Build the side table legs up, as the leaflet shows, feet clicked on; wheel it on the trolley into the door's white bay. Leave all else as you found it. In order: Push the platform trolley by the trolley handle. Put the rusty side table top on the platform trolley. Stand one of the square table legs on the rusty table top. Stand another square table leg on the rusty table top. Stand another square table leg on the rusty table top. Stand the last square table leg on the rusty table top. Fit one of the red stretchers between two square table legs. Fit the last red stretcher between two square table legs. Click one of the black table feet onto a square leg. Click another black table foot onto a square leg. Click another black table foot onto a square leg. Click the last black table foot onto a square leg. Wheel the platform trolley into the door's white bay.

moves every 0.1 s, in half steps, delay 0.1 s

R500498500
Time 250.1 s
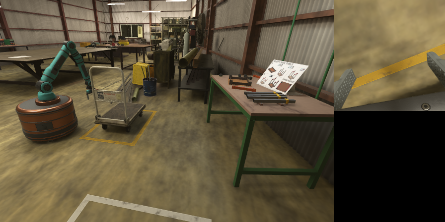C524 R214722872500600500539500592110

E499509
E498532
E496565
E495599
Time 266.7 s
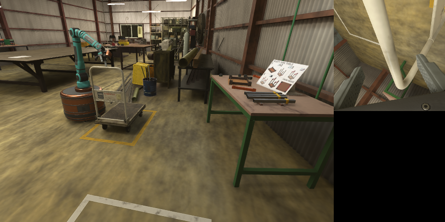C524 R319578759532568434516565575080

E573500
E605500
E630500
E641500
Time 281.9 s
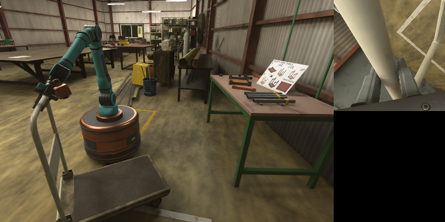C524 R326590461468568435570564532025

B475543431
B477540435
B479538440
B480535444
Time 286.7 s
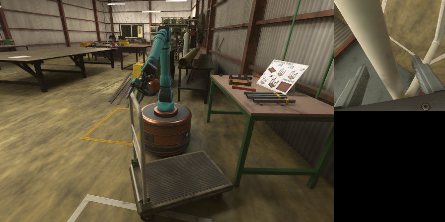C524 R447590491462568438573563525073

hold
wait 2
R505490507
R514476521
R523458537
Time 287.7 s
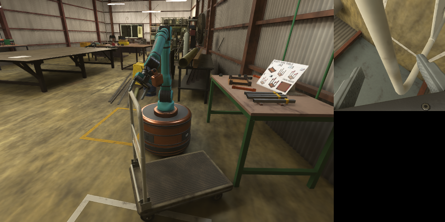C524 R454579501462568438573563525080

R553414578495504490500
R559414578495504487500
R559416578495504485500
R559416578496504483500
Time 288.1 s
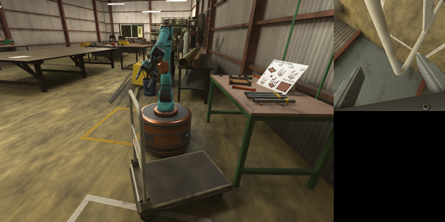C524 R463564515464569437578559521080

R559414578496504480500
R559414578496506480500
R559416578495504479500
R559416578496504478500
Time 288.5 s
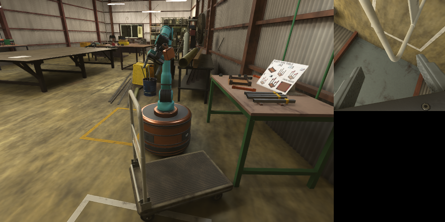C524 R473550527470571436584552518080

R559416578497504476500
R561416578500504476500
R561416579501504476500
R561416579501502476500
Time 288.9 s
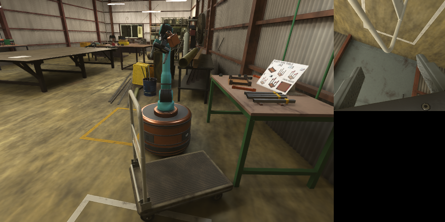C524 R484535542478573435591539514080

R560416579502502474500
R559416580504502473500
R560416579504502473500
R559418580504502473500
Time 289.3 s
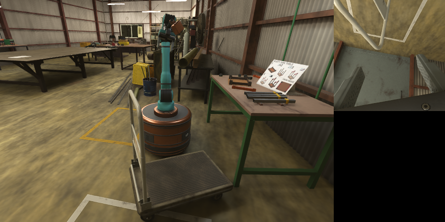C524 R496518558491577437597522512080

R558416580505500473500
R554422575507500475500
R546436563505500479500
R532454543505500485500
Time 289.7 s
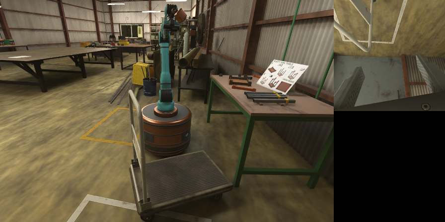C524 R506505571502579438599508512080

R518474524
R506490508502500496500
hold
hold
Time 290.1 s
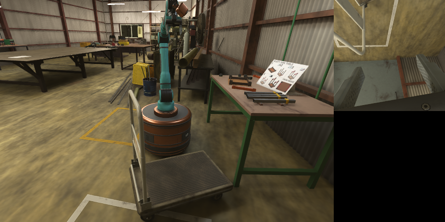C524 R510499576507580440599500512080

hold
hold
hold
R498498501
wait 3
B500500501
B501501505
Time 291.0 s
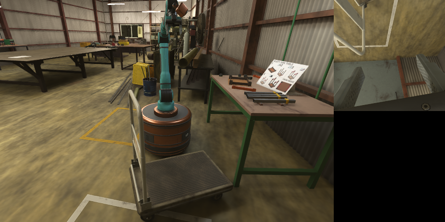C524 R510499576507580440599500512080

B501503512
B502506520
B503508528
B504510535
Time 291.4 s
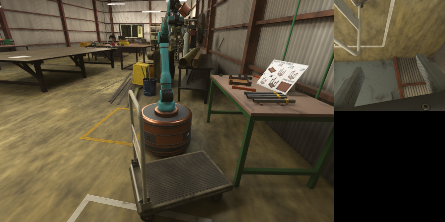C524 R519499576511580441598500518080

B505511542
B505513548
B506515554
B506517560
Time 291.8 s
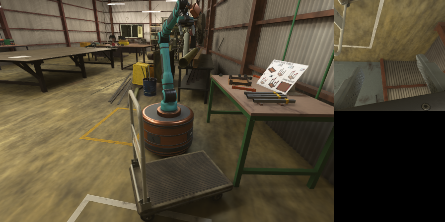C524 R540499579519580443595500531080

B507518566
B507520571
B507521575
B507522578
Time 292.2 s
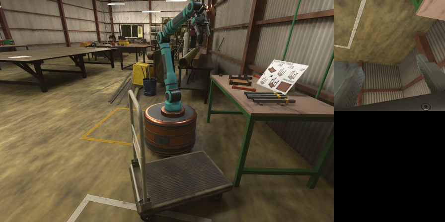C524 R568499588529580447588500548080

B508522581
B508523583
B508524585
B508524586
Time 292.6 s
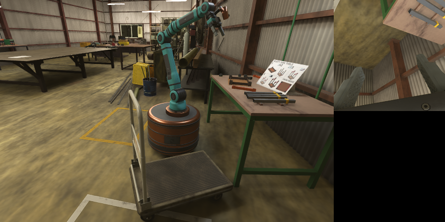C524 R605499610542580457572500570080

B509524586
B509524585
B508524584
B507523583
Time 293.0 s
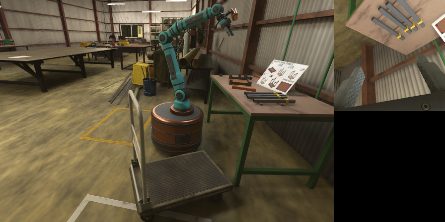C524 R634499638551580469552500585080

B507522581
B508521577
B508520573
B507519569
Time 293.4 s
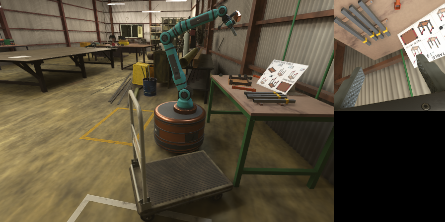C524 R650499666557580480534500594080

B506518565
B506517559
B506515553
B505513547
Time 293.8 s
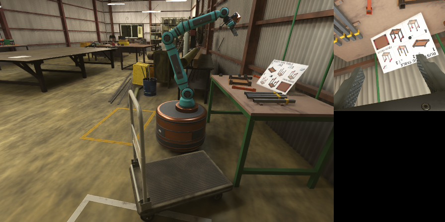C524 R661499694559580490516500599080

B504511541
B503509533
B503507526
B502505519
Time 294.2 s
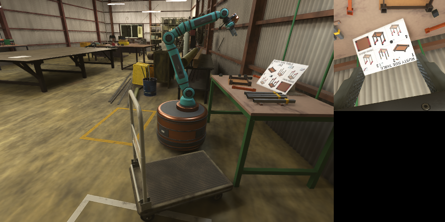C524 R664499713560580498504500600080

B501503511
hold
hold
hold
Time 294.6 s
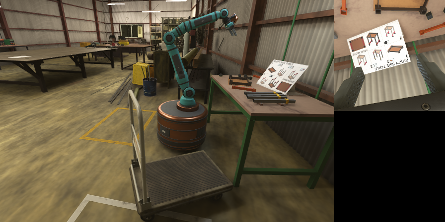C524 R665499716560580499502500600080

hold
hold
E490495
E465483
E431467
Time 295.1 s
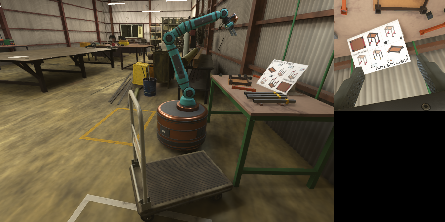C524 R665499716560580499502500600080

E398452
E372441
E359435
E361435
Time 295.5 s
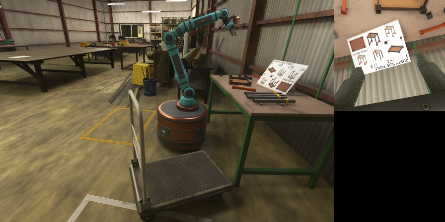C524 R665499716560580499502500600080

E377442
E406456
E442473
hold
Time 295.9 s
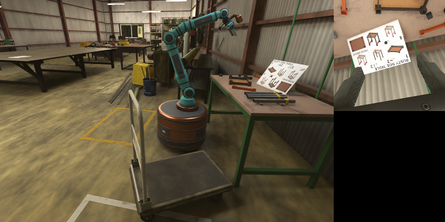C524 R665499716560580499502500600080

hold
hold
hold
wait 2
R516522506496492500460
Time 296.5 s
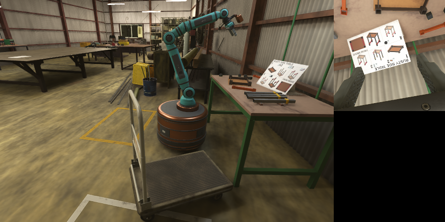C524 R665499716560580499502500600080

R536550511492482500460
R558578520488474500460
R567592522486470502475
R570600523486468503500
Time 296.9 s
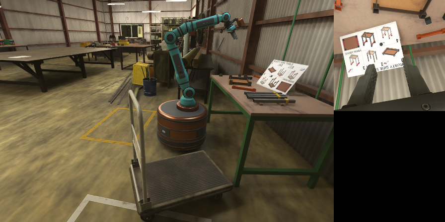C524 R674511719560580502488507599034

R570602523486466502500
R569600525487466504500
R568600525486466505500
R570600525486468506500
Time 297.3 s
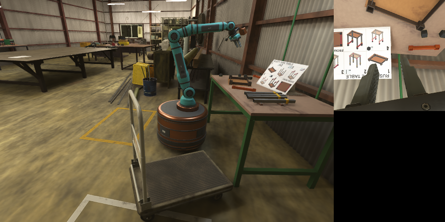C524 R687530723556582507466515593034

R568602525485468507500
R566602524485466511500
R565602523485466513500
R565602523485466514500
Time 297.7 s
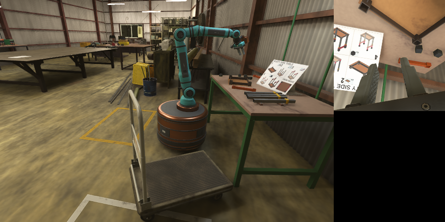C524 R700550728549586510446521582034

R564604523486466517500
R563604520486466519500
R561602518485468521500
R558600518485468524500
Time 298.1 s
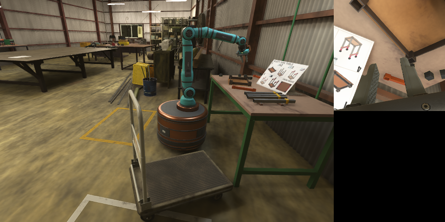C524 R712569732536593510428521566034

R557598518486468526500
R555596517486468527500
R553594516487470526500
R550588516486470527500
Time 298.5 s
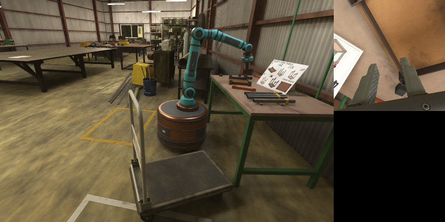C524 R723588735518598507413513548034

R548584512488472527500
R541572511489476523500
R530554509490482517500
R515530505493490511500
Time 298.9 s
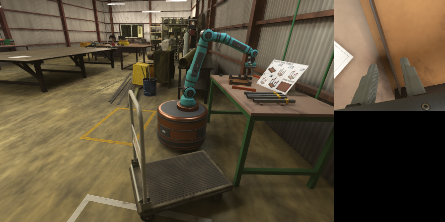C524 R731602737502600501406502533034

hold
hold
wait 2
E500502
E500519
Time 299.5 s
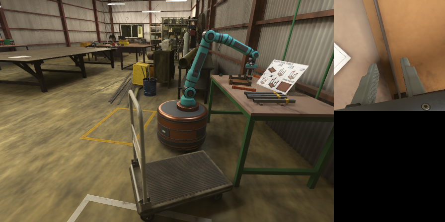C524 R732604738500600500405500531034

E500548
E500578
E500594
E500588
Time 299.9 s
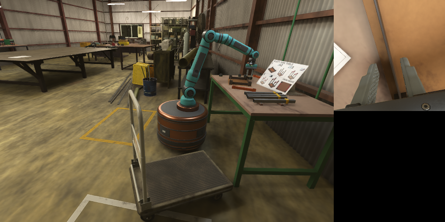C524 R732604737500600500405500531034

E500561
hold
hold
hold
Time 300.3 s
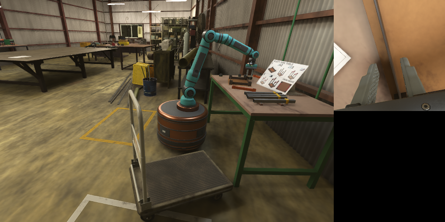C524 R732604737500600500405500531034

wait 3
E500498
E500483
E500455
E500424
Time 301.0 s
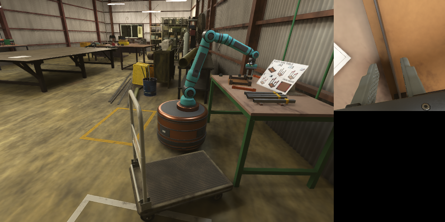C524 R732604737500600500405500531034

E500407
E500411
E500437
hold
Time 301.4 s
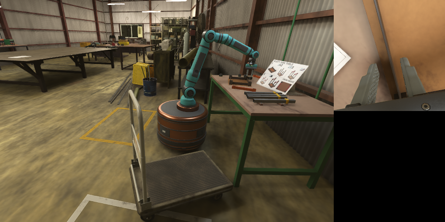C524 R732604737500600500405500531034

hold
hold
hold
hold
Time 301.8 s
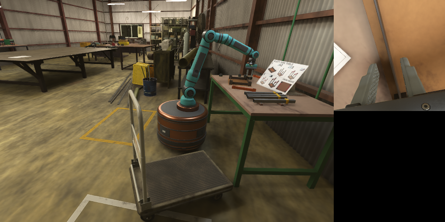C524 R732604737500600500405500531034

hold
R500524500
R500550500
R501562502
R500552500
R498544501
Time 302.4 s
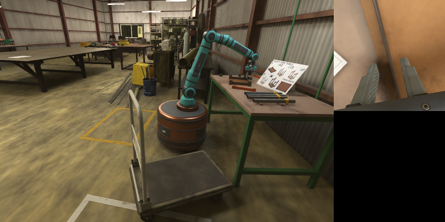C524 R732611738500600500405500531034

R499540498
R500538500
R499534498
R498522501
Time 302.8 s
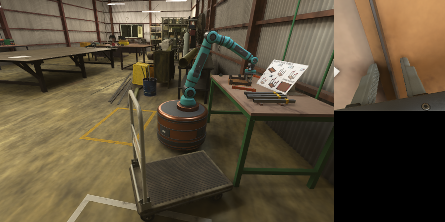C524 R732619738500600500405500531034

hold
hold
hold
R497498499500498500466
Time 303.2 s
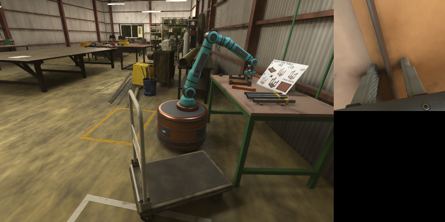C524 R732622738500600500405500531034

hold
hold
hold
hold
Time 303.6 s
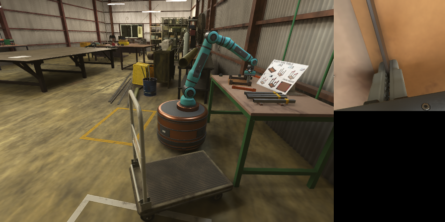C524 R732622738500600499405500531004

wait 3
R497480499499500490500
R496462499496500480500
R494440502493500471500
R490426503490500463500
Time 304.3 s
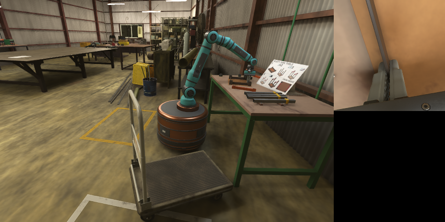C524 R732621738502600499405502531004

R489424504489498461500
R485426505489500461500
R483428506490498463500
R479428507490498463500
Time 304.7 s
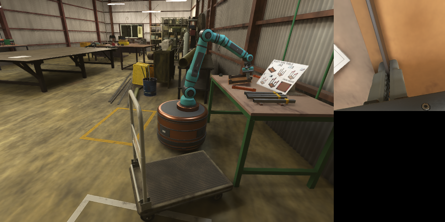C524 R730611738521598493407522530004

R477430507489498461500
R473430509489498461500
R470434510489498461500
R468434511489498461500
